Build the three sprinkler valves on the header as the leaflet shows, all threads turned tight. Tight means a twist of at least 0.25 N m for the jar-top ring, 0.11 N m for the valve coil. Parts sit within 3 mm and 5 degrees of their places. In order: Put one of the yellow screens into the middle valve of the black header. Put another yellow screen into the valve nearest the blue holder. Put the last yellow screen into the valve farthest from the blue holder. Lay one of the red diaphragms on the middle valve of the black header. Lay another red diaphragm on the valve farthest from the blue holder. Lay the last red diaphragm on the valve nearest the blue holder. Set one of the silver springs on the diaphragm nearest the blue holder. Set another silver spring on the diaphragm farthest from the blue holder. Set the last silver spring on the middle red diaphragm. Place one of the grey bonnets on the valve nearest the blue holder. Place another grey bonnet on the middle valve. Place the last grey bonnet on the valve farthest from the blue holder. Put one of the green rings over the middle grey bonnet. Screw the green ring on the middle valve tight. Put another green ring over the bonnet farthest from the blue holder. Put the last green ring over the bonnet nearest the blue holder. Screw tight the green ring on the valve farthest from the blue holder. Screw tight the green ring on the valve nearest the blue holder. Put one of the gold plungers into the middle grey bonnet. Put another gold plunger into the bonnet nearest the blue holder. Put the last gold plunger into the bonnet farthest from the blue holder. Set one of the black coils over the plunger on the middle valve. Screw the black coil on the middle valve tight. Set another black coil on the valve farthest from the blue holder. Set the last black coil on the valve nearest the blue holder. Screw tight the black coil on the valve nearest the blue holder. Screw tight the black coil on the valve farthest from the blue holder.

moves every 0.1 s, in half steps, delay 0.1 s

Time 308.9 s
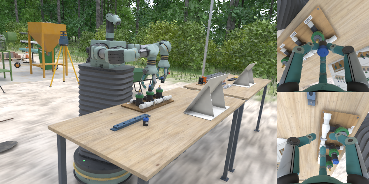C514 R521581606500600501446499584043t500471647i526514646m475515646e464528564 L549576676501600500565500576025t500520646i517490645m481490646e556516746

R484536351497430499500 L482488495499446503500t499484492i484511490m520513488
R483538353497430499500 L493494500t499483492i483511490m521514487
R483540353499430498500 Lt499483492
R482540355499430498500 Lt499483491m521514487
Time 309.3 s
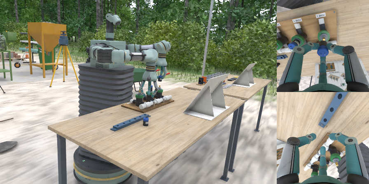C514 R518588579500600500417499555043t500471647i526514646m475515646e451528559 L545574673500600500531500595024t500520645i517490645m481490646e556517743

R484540366499430498500 Lt499483491
R486540384497430499500 Lt499483492i482512490
R489536408497430499500 Lt499483491i482512489m522514486
R492534432497430499500 Lt499482491
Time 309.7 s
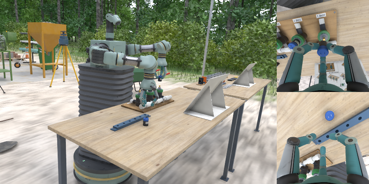C514 R515596555500600501401500517043t500471647i526514646m475515646e445529557 L545574673500600500530500595024t500520645i517490645m481490646e557518743

R494530454500430500500 Lt499482491
R496526472500432500500 Lt499482491m522515486
R495522484500442500500 Lt499482491
R497516495499454498500 Lt499482491
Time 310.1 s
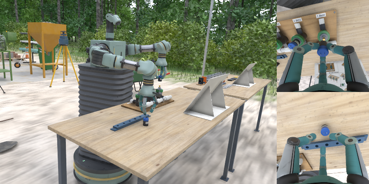C514 R514602544500600501403500475043t500471647i526514646m475515646e446531557 L545574673499600500531500595024t500519645i517491645m482489646e557518743

R497510499499472498500 Lt499482491
Lt499482491
Lt499482491
R499496503 Lt499482491
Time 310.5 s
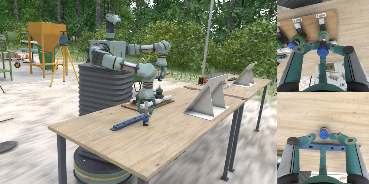C514 R514605543500600500411500455043t500471647i526514646m475515646e445532557 L545574673499600500531500595024t500519645i517491645m482489646e557518743

Lt499482491
Lt499482491
Lt499482491
Lt499482491
Lt499482491
R500496504 Lt499482491
R502494506 L499498506t499482491
Lt499482491
Lt499482491
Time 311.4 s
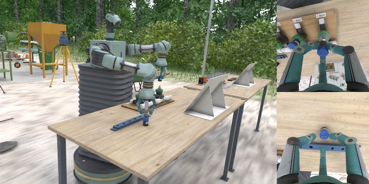C514 R514605543500600500411500455043t500471647i526514646m475515646e446532557 L545574674499600500531500595024t500519645i517491645m482489646e557518743

R498496504 Lt499482491
Lt499482491
Lt499482491i482511489
Lt499482491
Lt499482491
Lt499482491
Lt499482491
Lt499482491
R498500501 L499502503499500498500t499482491
R500508496 L500512504495500496500t499482491
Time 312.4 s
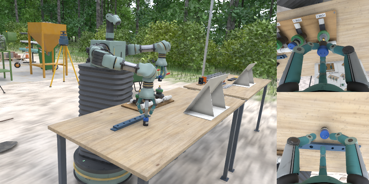C514 R514605544500600500411500455043t500471647i526514646m475515646e446532557 L545574674499600500531500595024t500519645i517491645m482489646e557518743

R499518491498498501500 L500526507493500497500t499482491
R502526492 L501540509493500497500t499482491
R501532494 L500548507493500497500t499482491m522516485
R500532500 L499546506t499482491
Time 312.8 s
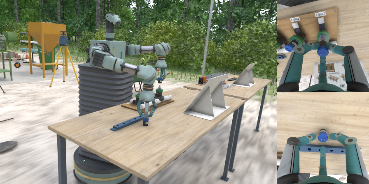C514 R514608542500600500411500455043t500471647i526514646m475515646e447533558 L546579674501600497531503595024t500519645i517491645m482489646e557521745

R498526501t500505500i495498500m505497500 L498540504t499482491
R497520502i492496500m508495500 L498530504t499486494i487508493m518513489
R498512501t500505500i496499500m503498500 L499522503t499488495i489507494m516512491
Rt500505500i496498500m504498500 L499514503t499487495
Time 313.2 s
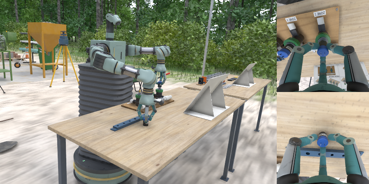C514 R515613541500600500411500455032t500475647i521512646m480512646e448536558 L546586675502600495531504595024t500520646i517491645m482490646e557527747

Rt500502500i498499500m502499500 L499508503t499487494
Rt500510496i486492494m514492494 Lt499487494
R498496504t500517491i478487487m523486487 Lt499487494i488507494
Rt500516492i481489489m520488488 Lt499487494
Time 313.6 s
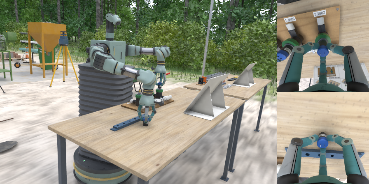C514 R515614541500600500411500455026t500478646i517510646m482511646e448537558 L546588674502600495531504595025t500520646i517491645m481490646e557528747

Rt500514494i483491491m518489490 Lt499487494
Rt500512494i484492491m517489490 Lt499488495
R499492503t500512495i485492492m516489491 Lt499488495i489506495
R499486503 Lt499488495
R497476507500494500500 Lt499488495
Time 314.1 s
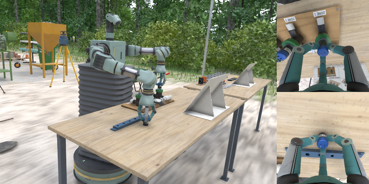C514 R515614542500600500411500455025t500479646i517509645m483511646e448537558 L546588674502600495531504595025t500520646i517491645m481490646e557528747

R496466517500474500500m515490491 Lt499488495
R494458535500448500500 Lt499487494i488507494
R492450559500418500500t500514494i483491491m517489490
R490446585500400500500t500516492i481490489m520487488
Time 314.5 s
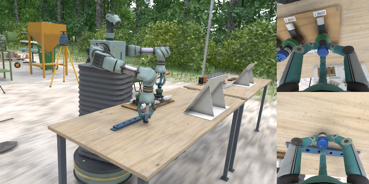C514 R514610544500600500418500443025t500479646i517509645m482511646e447534558 L546588674502600495531504595025t500520646i517490645m481490646e557528747

R487442607500390500500t500518491i479489487m522486486 Lt499487494i487507494m517513490
R482438625500388500500 Lt499486493i487507493
R482436639501388502500i478488486m523485485 Lt499486493i486508493m518513489
R480434648501388502500t500518491 Lt499486493
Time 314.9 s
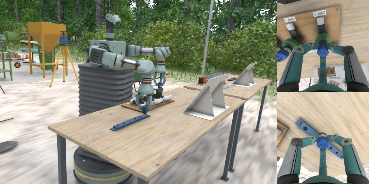C514 R512600560500600499467500406024t500480645i517509645m483510645e443528557 L546588674502600495531504595025t500520646i517490645m481490646e557528747

R479434650501388502500 Lt499485493i484509492m520514488
R480434652501388502500 Lt499485493
R480436652501388502500i477488486m524485484 Lt499485493
R481440649501388502500 Lt499485493m520515488
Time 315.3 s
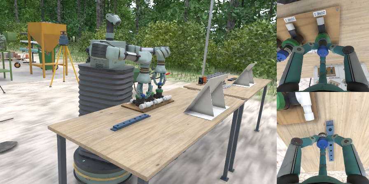C514 R509589586500600499534499406024t500479645i516509645m482510645e445521558 L546588675502600495531504595024t500519646i517490645m482489646e557528747

R481444642501386502500 Lt499485493
R483448627501388502500 Lt499485493
R485454607501388502500 Lt499485493i485509492m519514488
R488462586503394501500 Lt499485493
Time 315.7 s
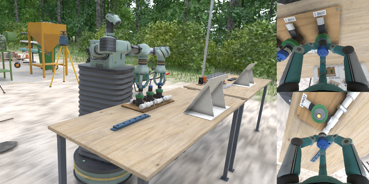C514 R506580610500600499586500449024t500479645i516509645m483510645e456513562 L546588675502600495531504595024t500519646i517490645m482489646e557528746

R491470560503408501500 Lt499484492i484509491m520515487
R496480538502432499500 Lt499484492m521515487
R497488518500462500500 Lt499484492i483509491
R498494508 Lt499484492
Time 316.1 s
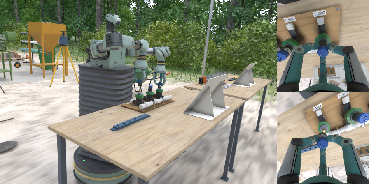C514 R505574622500600500600500503024t500479645i516509645m483510645e463507567 L546588675502600495531504595024t500519646i517490645m482489646e557528746

Lt499484492
Lt499484492m520515487
Lt499484492
Lt499484492
Lt499484492m521515487
R498498501 Lt499484492
Lt499484492
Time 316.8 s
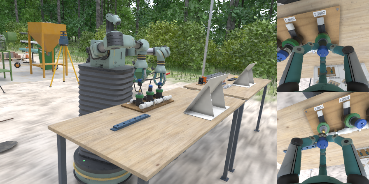C514 R505574623500600500600500510024t500479645i516509645m483510645e464506567 L546588675502600495531504595024t500519646i517490645m482489646e557528746

Lt499484492m520515487
Lt499484492
Lt499484492
Lt499484492
Lt499484492
Lt499484492
Lt499484492i484509491m521515486
Lt499484492
Ri478487487m524484484 Lt499484492m521515487
Lt499484492
R499506506 Lt499484492
R500516507501500497500 Lt499484492
R501534509500500496500 Lt499484492
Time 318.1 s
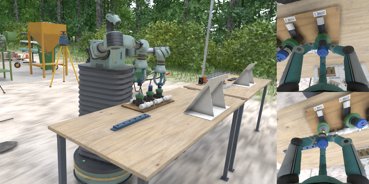C514 R505575623500600500600500510024t500479645i516509645m482510645e464506567 L546588675502600495531504595024t500519646i517490645m482489646e557528746

R502546506 Lt499484492
R500550504 Lt499484492
R499546503499498498500 Lt499484492
R499536503 Lt499484492
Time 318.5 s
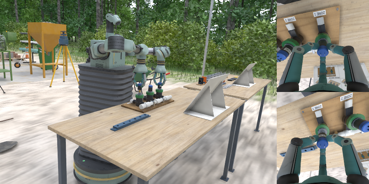C514 R506583624502600500600498510024t500479645i516509645m482510645e465511567 L546588675502600495531504595024t500519646i517490645m482489646e557528746

R499528503 Lt499484492
R499518503 Lt499484492
R499512503 Lt499484492
R498506501 Lt499484492
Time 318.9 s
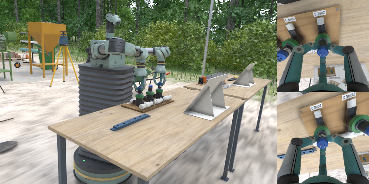C514 R506588624502600499599498511024t500479645i516509645m482510645e467515567 L546588675502600495531504595024t500519646i517490645m482489646e557528746

Lt499484492
Lt499484492m520516487
Lt499484492
Lt499484492
R497502502500502500500 Lt499484492
R497502502500528500500 L499498503500528500500t499484492
R497502502500566500500 L499498503500566500500t499484492
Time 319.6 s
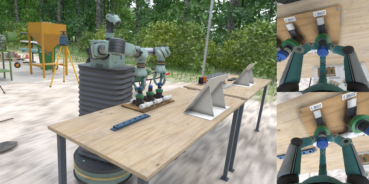C514 R506588624502600499599498510024t500479645i516509645m483510645e467515567 L546588675502600495531504595024t500519646i517490645m482489646e557528746

R497502502500606500500 L499498503500606500500t499484492m520515487
R497502502500632500500 L501498502502630499500t499483492m521515487
R497502502500644500500 L501498502502642499500t498483492
R497502502500648500500 L501498502500646500500t498483492
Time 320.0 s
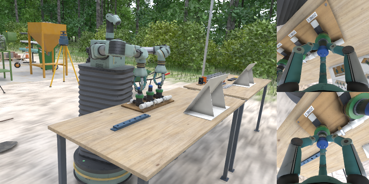C514 R506588623502600498592497460024t500480645i516509645m483510645e467518566 L546588675500600495574504567024t500519646i517490645m481490646e557525747

R497502502500650500500 L501498502500648500500t498483492i484510492
R495502503501650502500 L500498500500648500500t498483492
R495502503501650502500 L500498500500650500500t498483492i485510492m521514487
R495502503500650500500i478487486m523483483 L500498500500650500500t498484492
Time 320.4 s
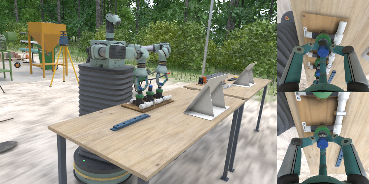C514 R506588623500600497527497404023t500480645i516509645m483510645e468524566 L546588675496600498599503486024t500519646i517490645m481490646e557519745

R496502505500650500500 L499498498500650500500t498484492m520514488
R496502505500650500500 L499498498500648500500t498484492
R496502505501650502500t500519490i476487485m524482483 L497498499500648500500t498484492i485509492m520514487
R496502505501650502500 L497498499500648500500t498484492
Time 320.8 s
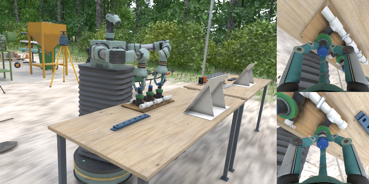C514 R506589623499600498442498419023t500480645i517509645m483510645e468530566 L546588674496600502551504414024t500519646i517490645m482490646e556514742

R497502507501650502500 L497498499499650498500t498484492
R497502507500650500500 L496498500500650500500t498484492
R499502506500650500500 L496498500500650500500t498484492i485510492
R499502506500650500500 L496498500500648500500t498484492m521514487
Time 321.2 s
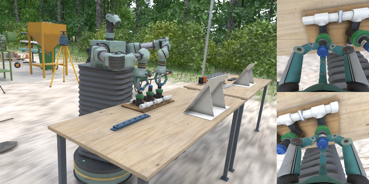C514 R505589623498600501400498494023t500480645i517509645m483510645e467537566 L546588674499600505465504407024t500519646i517490645m481490646e555509739

R499502506500650500500 L495498503500648500500t498484492
R499502506500650500500 L495498503500648500500t498484492
R500502504500650500500e501556513 L495498503501650502500t498484492
R500502504500650500500t500518491i477489487m522484485 L496498505501648502500t499486494i487509493m519513489
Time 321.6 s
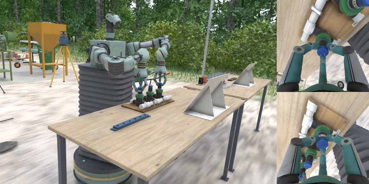C514 R505589624499600502433498574023t500479645i517508645m483510645e467545567 L546588674503600504405504469024t500519645i517490645m482489646e553505737

R500502504500632500500t500509496i489495495m511492494 L498498504501630502500t499493497i494504497m509506496
R499502503500604500500t500499500i500500501m500500501e500516504 L498498504500602500500t500501500i501500500m500500501
R499498503498550501500t500499500i501501500m499501500e502486496 L498498504498548504500t500502500i501499500m499499500
R498496501497492502500t500498500i502502500m498501500 L499496503498492508500t500503500i502499500m498499500
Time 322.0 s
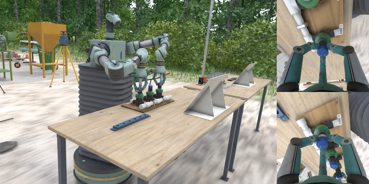C514 R506589624501600502506498600025t500478645i517508645m483510645e467552569 L545588674505600501411504546026t500520646i518489646m481489646e553502738

R498492501497434502500t500497500i503502500m497501500 L502496503496432509500t500503500i503499500m497499499
R499494503497392499500t500495500i506504500m494503500 L501496502497390507500t500506500i506497500m495498500
R497494502499368498500t500496501i505504501m495503501 L499498503498366501500
R497496502500358500500t500497501i504503501m496502501 L498498501500358500500t500504501i504498501
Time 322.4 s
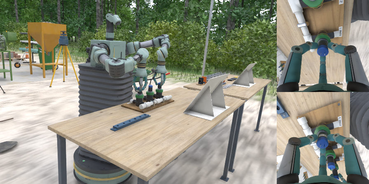C514 R506588624500600500482500598034t500474646i521511646m479512645e468546567 L546588674500600500403500523034t500525646i521488646m477487646e553504740

R497496502500356500500 L498498501500356500500
R498496501500356500500 L498498501500356500500
R498498501500356500500m499501500 L501498502499354498500t500501500
R498498501500356500500 L499498503499354498500
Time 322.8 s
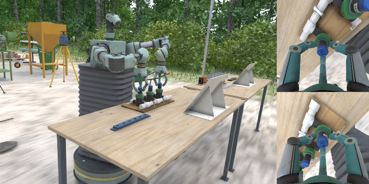C514 R505588624500600500414500551041t500471647i525514646m476514646e467538566 L546588674500600500419500441042t500529647i525486647m475486646e554507741

R498498501500356500500 L499498503499354498500e505518504
R498496501500356500500 L498496504498356501500
R498496501500356500500 L498498501498356501500
R498496501500356500500 L498498501500356500500
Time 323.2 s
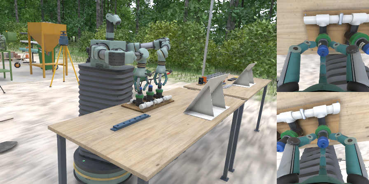C514 R505588624500600500406500467042t500471647i525514646m475515646e467530566 L546588674500600500493500400042t500530647i525486647m475486646e555510742

R499498503500356500500 L499498503500354500500
R499498503500356500500 L498498504500354500500
R498498501500356500500 L498498504500354500500
R498496501500356500500 L497498502500356500500
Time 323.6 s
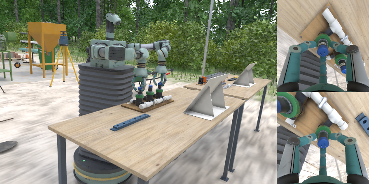C514 R505588624500600499464499407042t500471647i525514646m475515646e467524566 L546588674500600500572500431042t500530647i525486647m475486646e556515743

R498496501501356502500 L498498501500356500500
R499498503501356502500 L498498501500354500500
R499498503501356502500 L498498504500354500500
R499498503502356499500t500502500i499499500m501499500 L498498504500356500500t500498500i498501500m501500500
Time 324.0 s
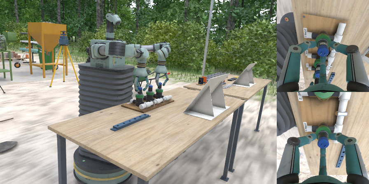C514 R505588623499600500548500412042t500471647i525514646m475515646e467518566 L546588674500600500599500510042t500530647i525486647m475486646e557520743

R499496503502362499500t500505500i496498500m508495500 L497498502499364498500t500495500i496502500m504502500
R498496501500374500500m504498500 L497498502500374500500t500495500i496502500
R498496501500408500500t500505500i496498500m504498500 L497498502500408500500t500495500i495503500m504502500
R498498501500450500500t500505500i496498500m500499500 L498498501500448500500t500495500i496503500m504502500
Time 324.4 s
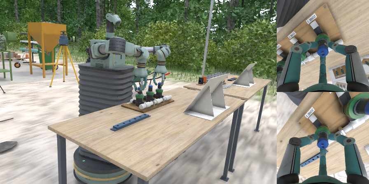C514 R506588624500600500597500476034t500475647i522513647m479512647e467513567 L546588675500600500559500580035t500525647i522487647m478487646e557526744

Rt500502500i498499500m501499500 Lt500496500i496502500m504502500
Rt500508496i489494495m512493495 Lt500499500i498501500m501501500
Rt500517492i479488488m523487488 Lt500495498i493504497m506504497
Rt500519490i477486485m525486485 L498498501500502500500t500491495i488507493m511507494
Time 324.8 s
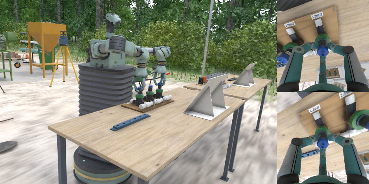C514 R505588624500600500600500498027t500479646i518511646m481511646e467512568 L546588674500600500539500592028t500521647i519489647m480488647e557527744

R499496503500528500500t500518491i479488487m523487486 L499496503500528500500t500492496i489506494
R498496504500566500500t500517491i481489488m521488487 L499496503500566500500
R497496502500606500500t500516492i481489489m520488488 L499494503500606500500t500490496i487507494m513507494
R497496502500630500500m519487488 L499496503500630500500t500489495i485509492m515508493
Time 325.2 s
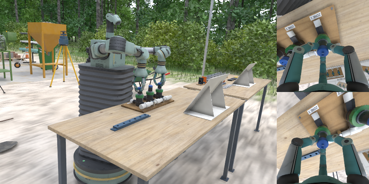C514 R506589624500600500599500483024t500480646i517509645m483511646e467513567 L546588674500600500553500585025t500520646i517490646m481489646e557526744

R497496502498642501500t500515493i482490490m518487489 L499496503500644500500
R497496502498648501500 L498496501500648500500t500488495i484510491m517509492
R497496502500648500500i481490489m519486488 L498494501500648500500t500486493i482511489m519510490
R497496502500650500500 L498494501500648500500t500484493i480512488m521511489
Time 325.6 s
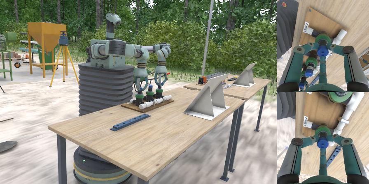C514 R506589623500600500556500417024t500480646i517509645m483511646e467518566 L546589674500600500598500520025t500520646i517490646m481489645e557521743

R498496504500648500500m518486488 L498494501500648500500m520511489
R496496505500650500500 L498494501500650500500t500485493
R496496505500648500500 L497494502500650500500t500486493i481511489m519511490
R496496505500648500500 L497494502499650498500
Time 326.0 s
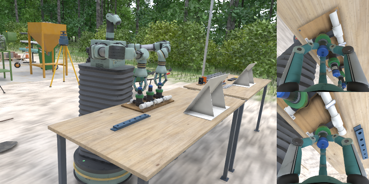C514 R506589623500600500470500405024t500480646i517509645m483511646e467524566 L546589674500600500577500436024t500519646i517490646m482489645e556516743

R496496505500648500500 L497494502499648498500t500487493i482511489m518510490
R498494504498650501500 L498494501500648500500
R498494504498650501500 L498494501500648500500
R499496506500648500500 L498494501500648500500
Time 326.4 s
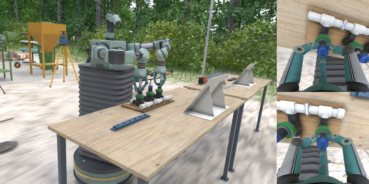C514 R505589623500600500407500463024t500480646i518509645m483510645e466530565 L546589674500600500498500400024t500519646i517490646m482489645e555511742

R499496506499648498500 L497494502499650498500t500485493i480511488m519510489
R499496506499648498500t500516492i480491489m517485489 L497494502500650500500
R499496506500648500500e504550507 L497494502500650500500
R499494506500648500500 L498494504500648500500
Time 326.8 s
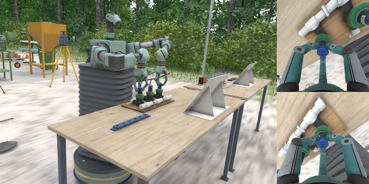C514 R505589623500600500413500550024t500480646i518509645m483510645e467537566 L546589674500600500421500439024t500519645i517490646m482489645e554507740

R499494506500648500500 L498494504500648500500
R500496504500648500500t500515493i483491491m516487490 L498494504500648500500t500487494i482511490m518510491
R500496504500630500500t500507497i492496496m508494496 L498494504500630500500t500494497i492505496m508504496
R499496503500604500500t500499500i501500500m500501500e504516507 L498494504500602500500t500501500i500499500m500499500
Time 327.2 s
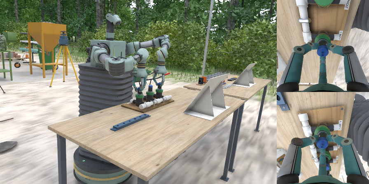C514 R505589624500600500484500599024t500479646i517509645m482509646e467545567 L546589674500600500403500523024t500519646i517490646m482489645e554504740

R499496503497548499500t500499500i502501500m499501500 L499496503500548500500t500501500i501499500m499499500
R499496503498492501500t500498500i502502500m498501500 L498496501500492500500t500502500i502499500m498499500
R498496504500432500500t500497500i503502500m497501500 L498496501498434501500t500503500i503499500m497498500
R499496503500392500500t500495500i505503501m495503500 L498498501498392501500t500506500i506497500m495497500
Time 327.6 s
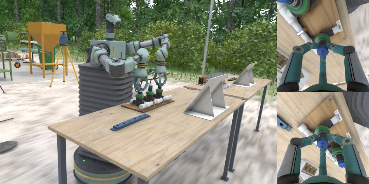C514 R505589624500600500523500597029t500477646i519510645m480511646e468546568 L546588674501600500419500558029t500522646i519489646m480488646e553503739

R498498501500368500500t500495500i505503501 L499498503500366500500t500506500e504512502
R498498501500358500500m496502500 L499498503500358500500
R498498501500356500500i502502500 L499498503500356500500
R497496502500356500500 L498498501500356500500
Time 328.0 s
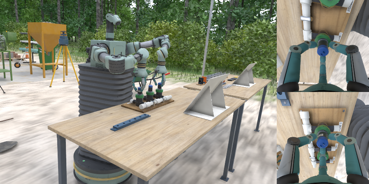C514 R506589624500600500454500589040t500471646i524513646m476514646e467540566 L546588674500600500400500491041t500528646i525486646m475486646e554505740

R497496502500356500500i501501500 L499498503500356500500
R497496502500356500500 L499498503499356498500
R498498501500356500500 L499498503499354498500
R498498501500356500500m500501500 L497498502500354500500
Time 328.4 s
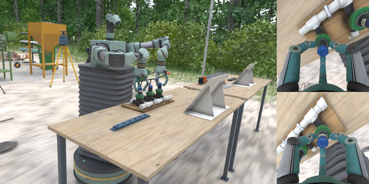C514 R505589624500600500402500522043t500471646i525514646m475514646e467533566 L546588674500600500442500418042t500529646i525486646m475485646e555508741

R498498501500356500500 L498498501500356500500
R498496501500356500500 L499498503500356500500
R498496501501356502500 L499498503499356498500
R499496503500356500500 L499498503499356498500
